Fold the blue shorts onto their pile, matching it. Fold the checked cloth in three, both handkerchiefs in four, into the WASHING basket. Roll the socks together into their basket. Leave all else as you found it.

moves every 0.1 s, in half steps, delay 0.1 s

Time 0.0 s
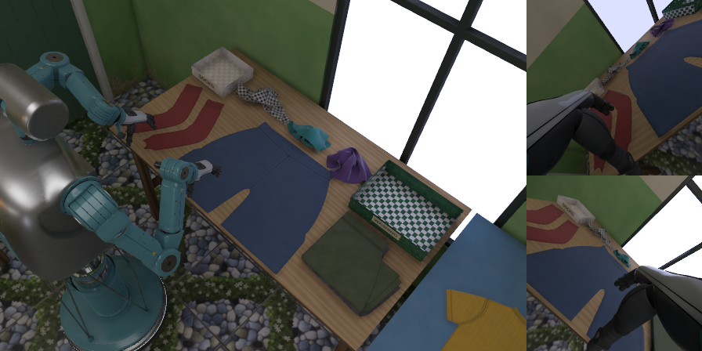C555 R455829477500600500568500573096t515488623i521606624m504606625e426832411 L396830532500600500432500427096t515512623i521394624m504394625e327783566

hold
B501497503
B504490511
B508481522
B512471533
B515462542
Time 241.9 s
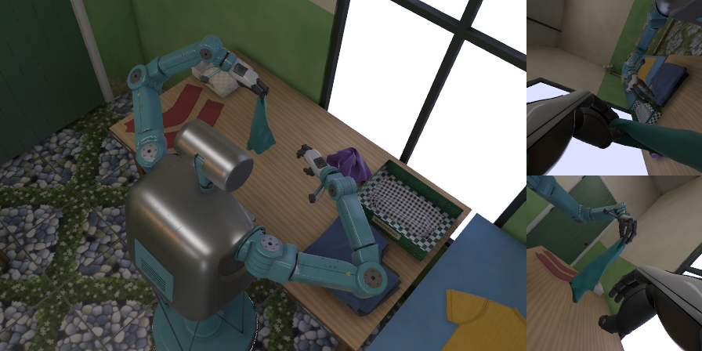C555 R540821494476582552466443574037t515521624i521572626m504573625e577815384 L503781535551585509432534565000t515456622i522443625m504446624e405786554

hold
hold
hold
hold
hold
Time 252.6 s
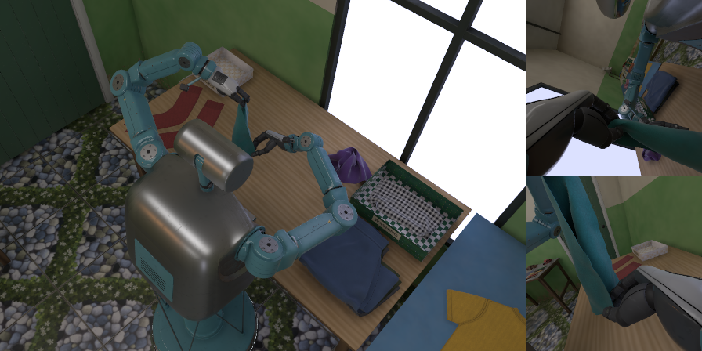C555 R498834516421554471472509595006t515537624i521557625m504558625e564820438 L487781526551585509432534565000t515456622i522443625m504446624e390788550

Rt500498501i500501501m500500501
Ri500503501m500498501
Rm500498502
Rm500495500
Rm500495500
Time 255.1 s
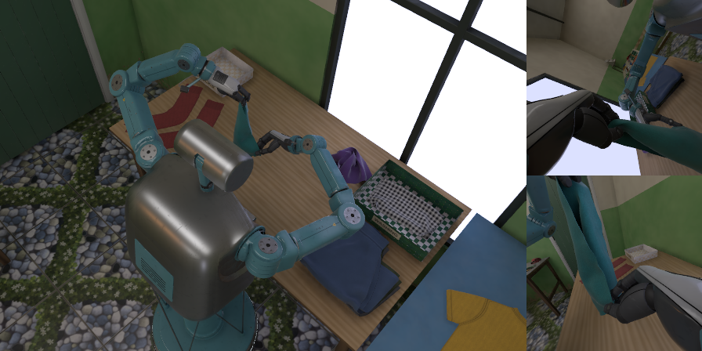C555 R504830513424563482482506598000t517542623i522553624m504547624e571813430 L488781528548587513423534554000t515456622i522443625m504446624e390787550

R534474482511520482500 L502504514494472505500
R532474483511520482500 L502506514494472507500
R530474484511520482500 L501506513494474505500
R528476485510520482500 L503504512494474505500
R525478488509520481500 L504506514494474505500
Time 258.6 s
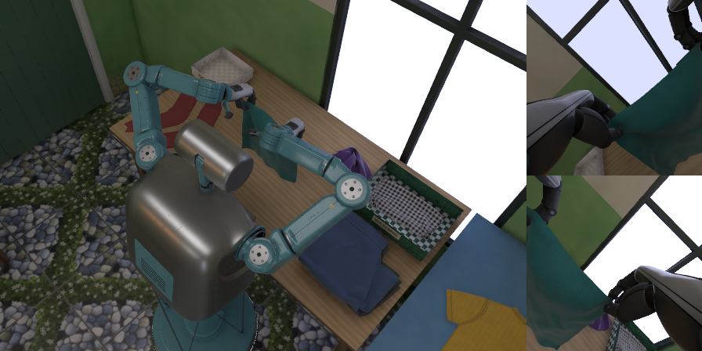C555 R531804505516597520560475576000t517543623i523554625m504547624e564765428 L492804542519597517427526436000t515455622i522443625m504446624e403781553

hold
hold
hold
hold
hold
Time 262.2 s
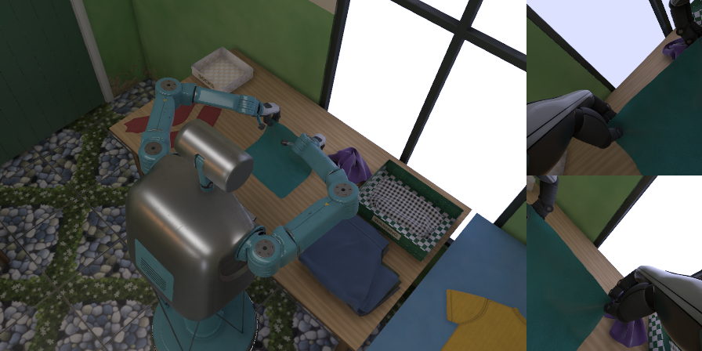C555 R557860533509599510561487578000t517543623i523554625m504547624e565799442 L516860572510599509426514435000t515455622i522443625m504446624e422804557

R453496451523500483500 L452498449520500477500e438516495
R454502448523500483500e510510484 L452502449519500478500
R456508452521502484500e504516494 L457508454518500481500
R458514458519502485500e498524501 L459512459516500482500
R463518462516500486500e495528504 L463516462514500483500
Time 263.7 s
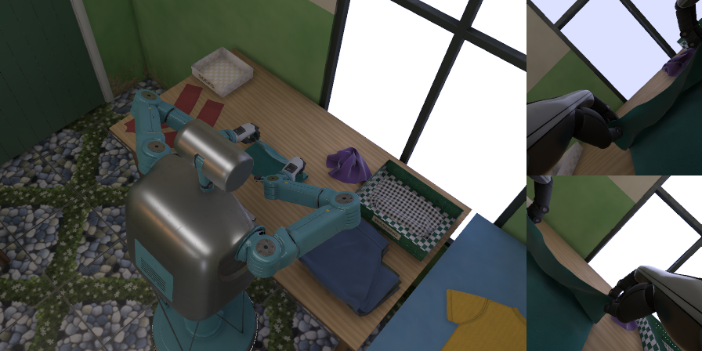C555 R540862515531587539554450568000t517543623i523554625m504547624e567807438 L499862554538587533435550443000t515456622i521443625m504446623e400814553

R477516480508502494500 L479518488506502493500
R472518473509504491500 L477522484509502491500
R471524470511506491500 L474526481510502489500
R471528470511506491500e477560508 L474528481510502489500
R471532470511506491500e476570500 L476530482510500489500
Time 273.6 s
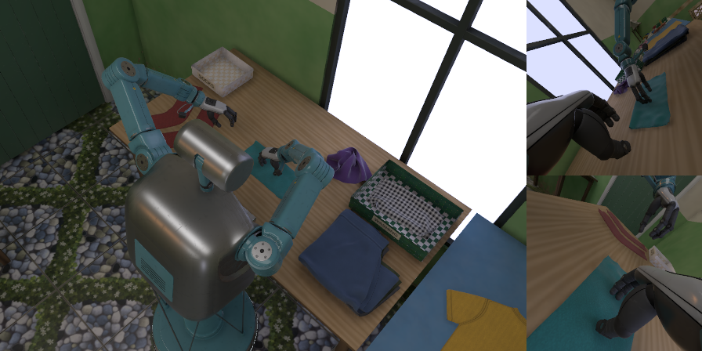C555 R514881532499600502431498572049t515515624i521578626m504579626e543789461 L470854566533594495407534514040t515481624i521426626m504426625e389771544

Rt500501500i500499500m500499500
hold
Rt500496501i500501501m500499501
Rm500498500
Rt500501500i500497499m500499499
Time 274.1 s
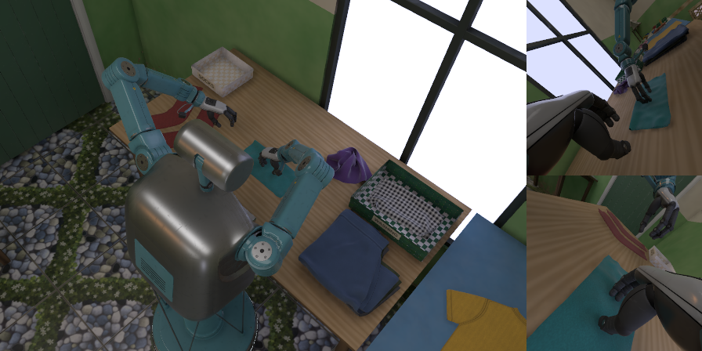C555 R514881532499600502431498572040t515520624i521575626m504576626e543789461 L470854566534594495407534514040t515481624i521426626m504426625e389771544

Rt500507499i500494499m500497499
Rt501509499i500493499
Rt501513498i500492499m500496500
Rt501513497i500492498m500495499
Rt501511497i500493498m500494499
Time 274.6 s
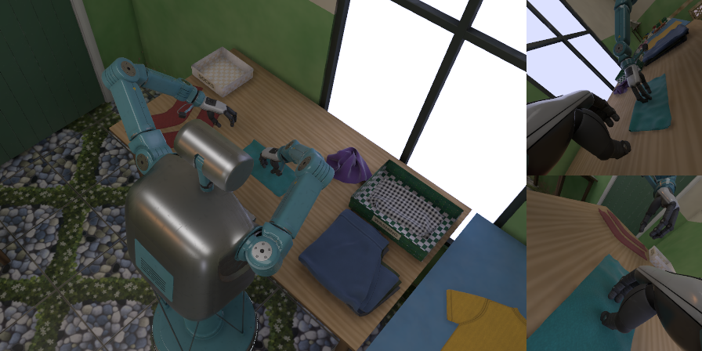C555 R514881532499600502431498572021t516532622i521565624m504571624e543789461 L470854566533594495407534514040t515481624i521426626m504426625e389771544

Rt500503500i500497500m500496500
Rt499489503i500506502m500500501
hold
Rt499492502i500504501m500500501
Rt499495502
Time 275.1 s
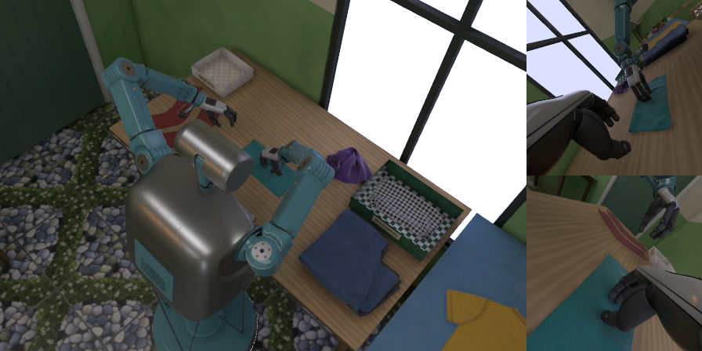C555 R514881532499600502431498572025t515528624i521567625m504568625e543789460 L470854566533594495407534514040t515481624i521426626m504426625e389771544

Rt500499501i500498500m500498500 L500500500
Rt500503500
Rt501511497i500493499m500496499
Rt501518495i500490497m500494498
Rt501517495i500490497m500494498
Rt501512496i500492498m500495499
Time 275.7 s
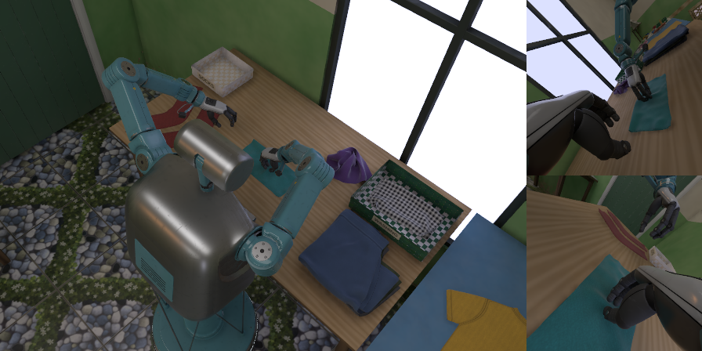C555 R514881532499600502431498572002t516543620i521558623m504562624e543789461 L470854566533594495407534514040t515481624i521426626m504426625e389770544

hold
Rt501505498i499495499m500497500
Rt501505498i499495498m500497499
Rt501506498i499494498m500497499
Rm500497499
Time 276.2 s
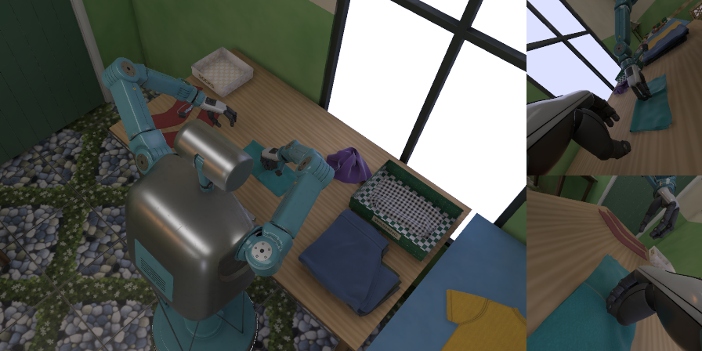C555 R514881532499600502431498572000t516547619i520556623m504557623e543789460 L470854566533594495407534514040t515481624i521426626m504426625e389770544

Rt501506498i500494498m500498500
Ri500492497m500498500
Rt502507498
R500498500m500498500
hold
R500498500t502507497i499491497e505504497
R500498500t502508497m500498499
hold
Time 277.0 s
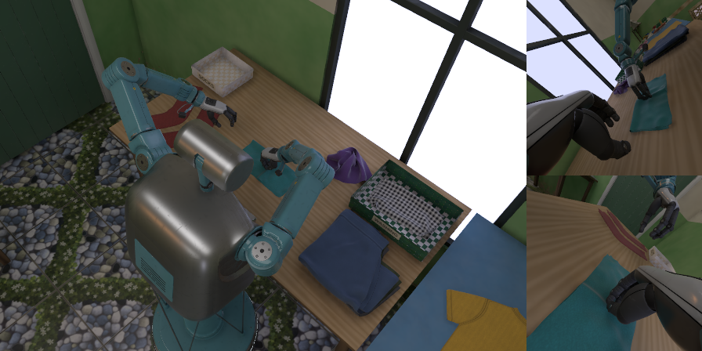C555 R514881532499600502431498572000t515548620i521556624m504555623e544789460 L470854566533594495407534514040t515481624i521426626m504426625e389770544

Ri500490497
Rm500498500
Rt500494504i501499501m500500502
Ri500498501m500499502
Ri500497501m500498502
Rt500501502i500495500m500496501
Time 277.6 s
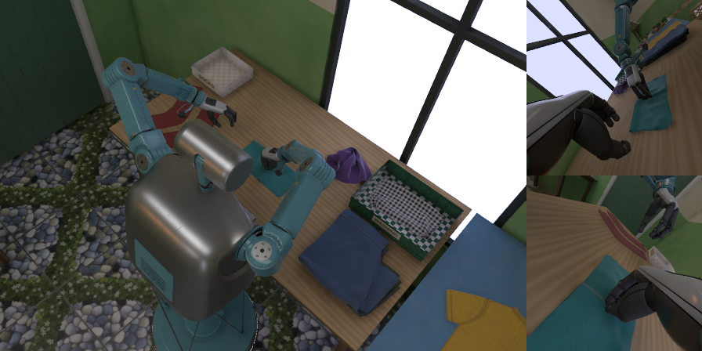C555 R514880532499600502431498572000t515543624i521555626m504554625e544789460 L470854566533594495407534514040t515481624i521426626m504426625e389770544

Rt500503500i500494499m500495500
Rt500505500i500493499m500494500
Rt501505498i499495498m500498499
Rt502514495i498490496m501496497
Rt503524491i497484493m501491496
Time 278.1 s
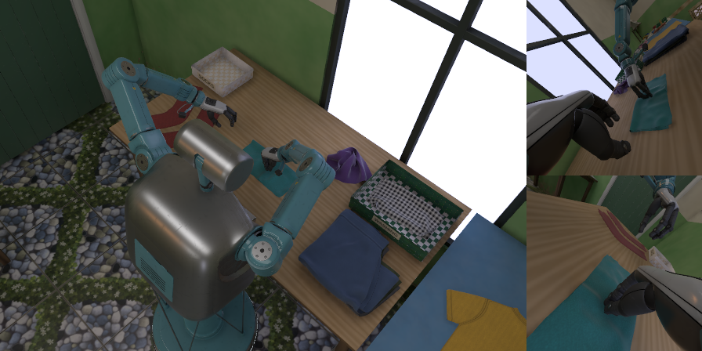C555 R514880532499600502431498572000t514542625i521550625m504549625e544789460 L470854566533594495407534514040t515481624i521426626m504426625e389770544

Rt503527490i498484493m501491496
hold
Ri495490495m501491495
Ri497488494
Rm500490495
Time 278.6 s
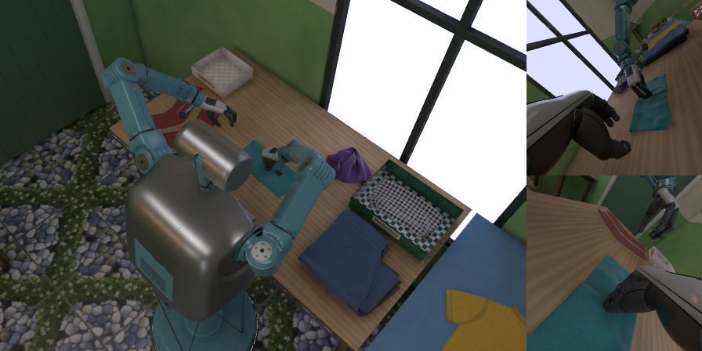C555 R514880532499600502431498572000t514547625i523547624m505549626e544789460 L470854566533594495407534514040t515481624i521426626m504426625e389770544

hold
Ri499486494
hold
Rm503490495
hold
hold
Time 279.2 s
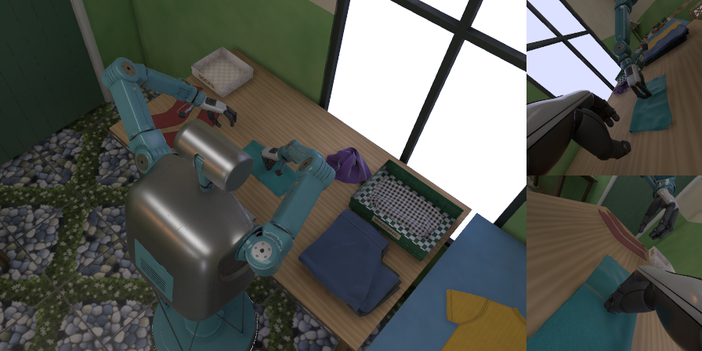C555 R514880532499600502431498572000t511547624i520547625m502549626e544789460 L470854566533594495407534514040t515481624i521426626m504426625e389770544

hold
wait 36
R500498500t506520492i499487494m501490495
R498496501t505513495i500492497m501493496
R498490501t504497499i500504500m500503498e504500500
R496486502t502495501i499503501m501499499e505496497
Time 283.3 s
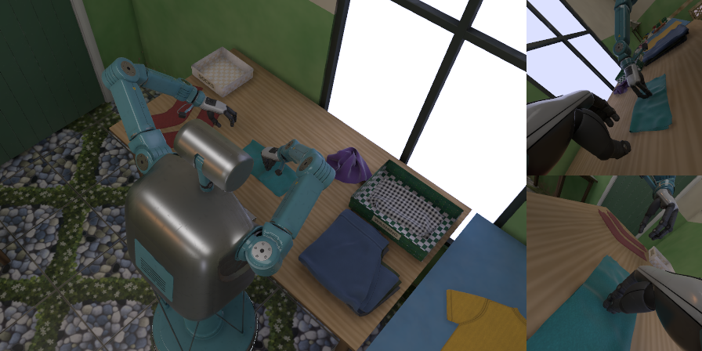C555 R514879532499600502431498572000t512547624i522548625m503551627e544789460 L470854566534594495407534514040t515481624i521426626m504426625e389770544

R499486503500498500500t503491501i501509502m500504499e502496499
R499490503t503494501i500504500m501501499e498496501
R498494501t503489501i500511501m500507500e502500499
R496498502t502498500i499502499m500501500e504504498
Rt501495500i500509500m500505500e502504499
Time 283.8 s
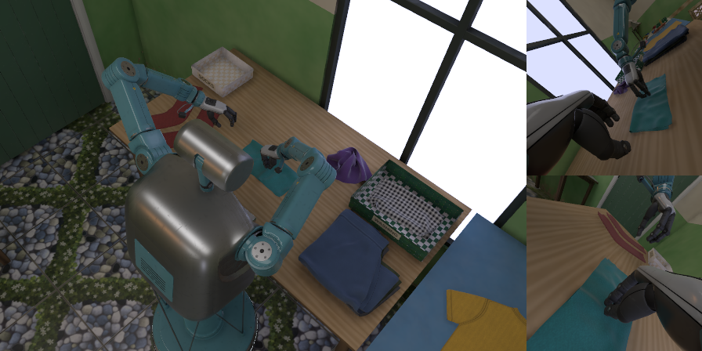C555 R513877532499600502430498572003t515538625i521555626m504556626e545788459 L470854566533594495407534514040t515481624i521426626m504426625e389770544

R498500501t500499499i500501499m500500499
R498498501t500493500i500507500m500506500e502502499
Rt500498500i500501500m500502500e504506500
R499500503t500493500i500506500m500507500
R496500502t500498500i500502500m500502500e502504499
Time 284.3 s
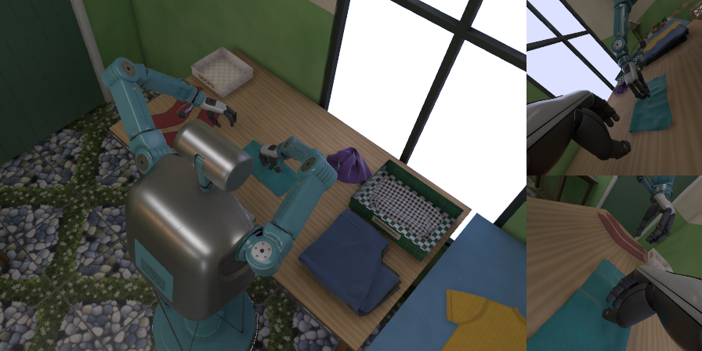C555 R513877532499600502430498572012t515534624i521560626m504560625e545789459 L470854566533594495407534514040t515481624i521426626m504426625e389771544

Rt500493500i500507500m500507500e502504499
R498500501t500498500i500502500m500502500
R498500501t500493500i500507500m500507500e503506501
R496500502t500498500i500501500m500502500e505508497
Rt500493500i500507500m500507500e504508500
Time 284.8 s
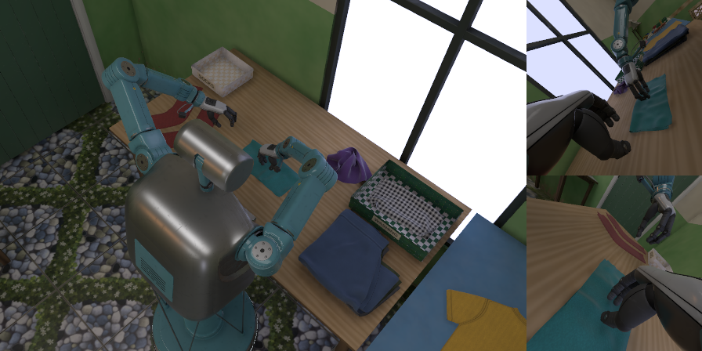C555 R512877533499600502430498572026t515527624i521567626m504567625e546790459 L470854566533594495407534514040t515481624i521426626m504426625e389771544

R498500501499500498500t500498500i500501500m500501500
R498500501t500493500i500507500m500506500
Rt500498500i500502500m500501500e505508497
R499500503t500493500i500507500m500507500
Rt500498500i500501500m500502500
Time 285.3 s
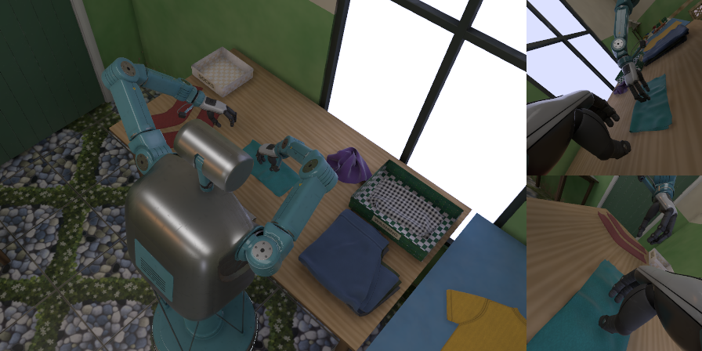C555 R511877533499600501430499572037t515521624i521573626m504573625e546791459 L470854566533594495407534514040t515481624i521426626m504426625e389770544

R498500501t501493500i500506500m500507500
Rt501490500i500510500m500510500
Rt500489500i500511500m500511500
Rt500492500
hold
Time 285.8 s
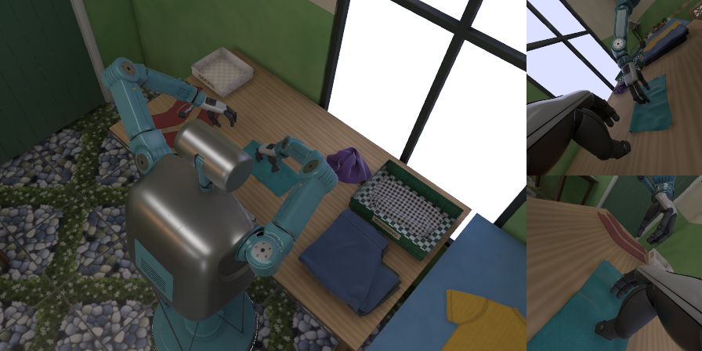C555 R511877533499600501430499572063t515508624i521586626m504586625e546791459 L470854566533594495407534514040t515481624i521426626m504426625e389770544

hold
hold
Rt500498500i500502500m500502500e505508497
Rt500497500i500503500m500503500
R500500500
hold
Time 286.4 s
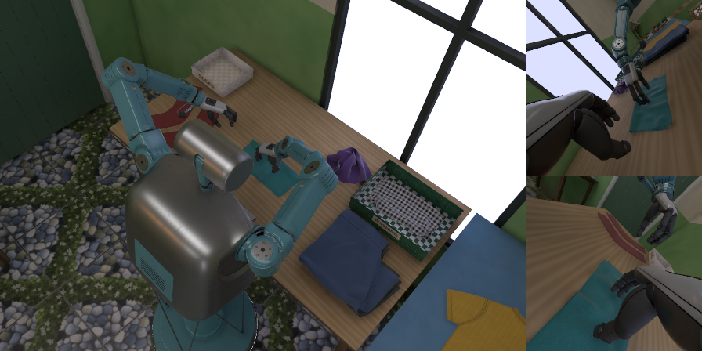C555 R511877533499600501430499572069t515505624i521589626m504589625e547792458 L470854566533594495407534514040t515481624i521426626m504426625e389770544

Rt500497500i500503500m500502500
R500500500500498500500m500503500
Re505510497
hold
Rt500499500
R500502500
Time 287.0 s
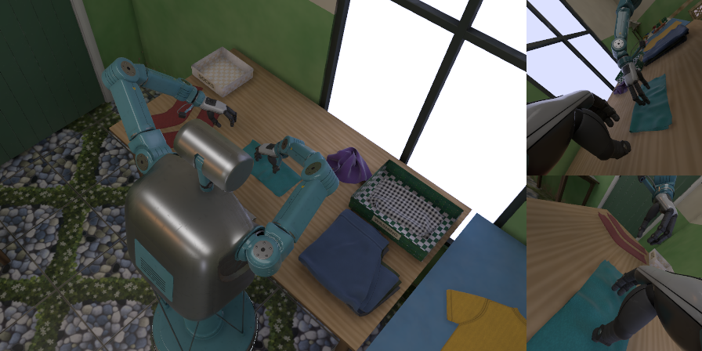C555 R511877533499600501429499571075t515502624i521592626m504592625e548793458 L470854566533594495407534514040t515481624i521426626m504426625e389770544

R500504500
R500510500e504514498
R500514500e505520497
R500516500e504520498
R500514500e504518498
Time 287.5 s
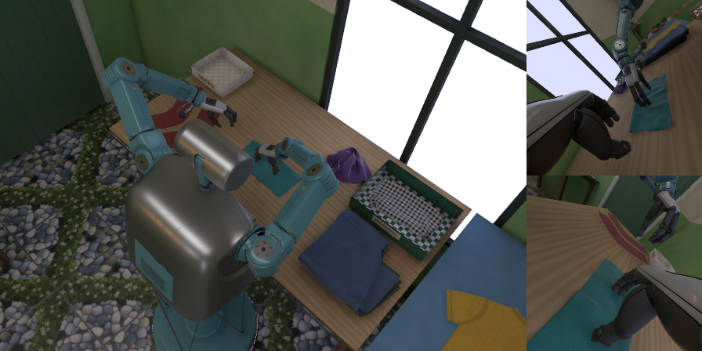C555 R511879533499600501430499571076t515501624i521592626m504592625e549797458 L470854566533594495407534514040t515481624i521426626m504426625e389770544

R500512500
R500510500
hold
Rm501500500
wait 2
Rt500502500i500501500
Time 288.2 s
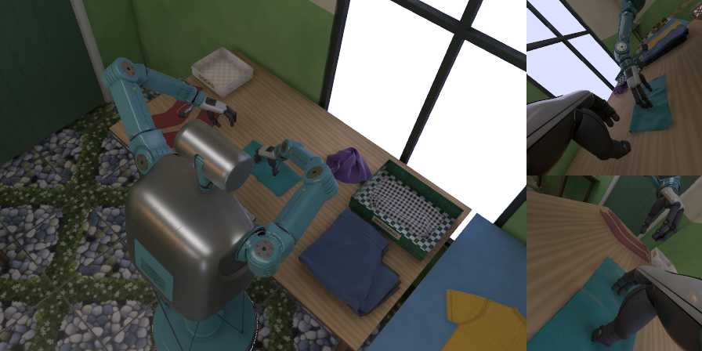C555 R511881533499600501430499571076t515501624i521592626m504592625e549799458 L470854566533594495407534514040t515481624i521426626m504426625e389770544

Rt500510501i500496500m500497500
Rt501518500i499490500m500494500
Rt501523499i499487500m500492499
Rt501522498i499488499m500492499
Ri500491499m500491499
Rt500507499i500495499m500494500
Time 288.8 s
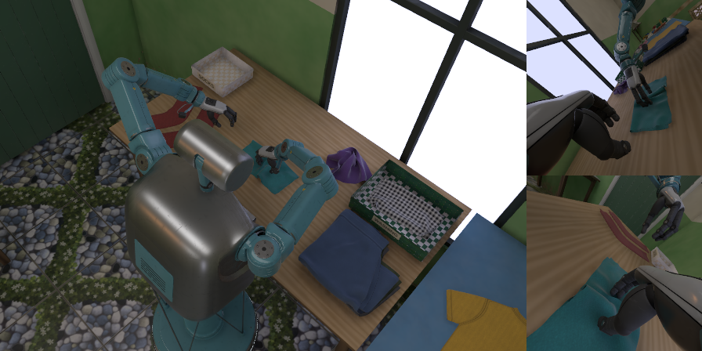C555 R511881533500600501430499571044t516522624i520578625m504583624e549798458 L470854566533594495407534514040t515481624i521426626m504426625e389771544

Rt500495501i500502500m500500501
Rt499486501i501508500m500505501
Rt499483502i501510501m500506501
Rt499483501m500505501
Rt500485500i500503500m500503500
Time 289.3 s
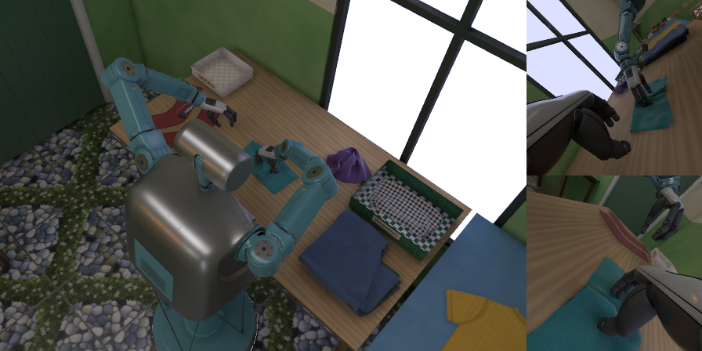C555 R511881534499600501430499571057t515513625i521585626m504585625e549799458 L470854566534594495407534514040t515481624i521426626m504426625e389770544

Rt500489500
Rt501492500
Rt500501500m499500500
Rt501512500i500495500m500497500
Rt501521499i500490500m500494500
Rt502526497i499486499m500493499
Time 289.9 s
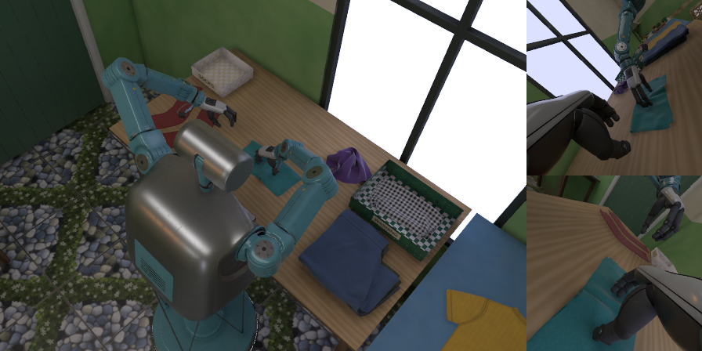C555 R511881533500600501430499571062t515507624i521583625m504585625e549798458 L470854566533594495407534514040t515481624i521426626m504426625e389770544

Rt501523497i499487499m500492499
Ri500491499m500492499
Rt500505500
Rt500494501i500502500m500499500
Rt499486502i500508501m500504501
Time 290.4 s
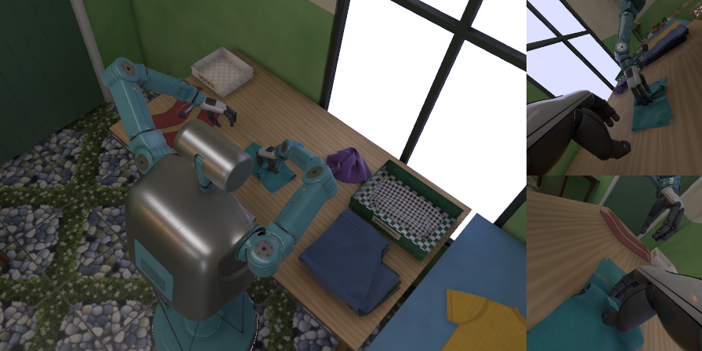C555 R511881533499600501430499571025t516531622i521569624m504574624e549799458 L470854566533594495407534514040t515481624i521426626m504426625e389770544

Rt499484502i500510501m500505501
Rt499484502i501509501m500504501
Rt500487501i501506500
Rt500489501i500502500
Rt500491500i500499500
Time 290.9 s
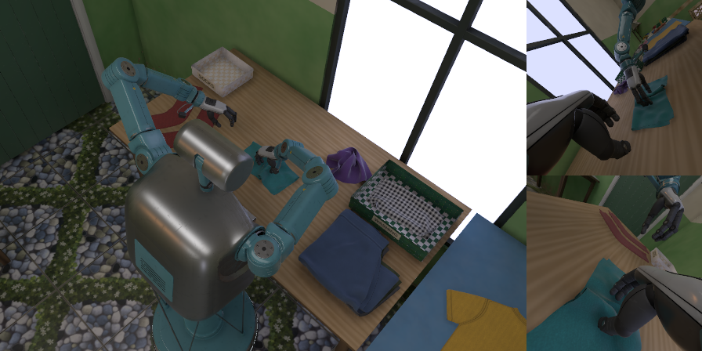C555 R511881534499600501430499571049t515515624i521580625m504579625e549799458 L470854566534594495407534514040t515481624i521426626m504426625e389770544

Rt500501500i500499500
Rt501510500i500496500m500498500
Rt501518498i500492499m500495499
Rt502525496i499487498m500493499
Rt501519496m500494498
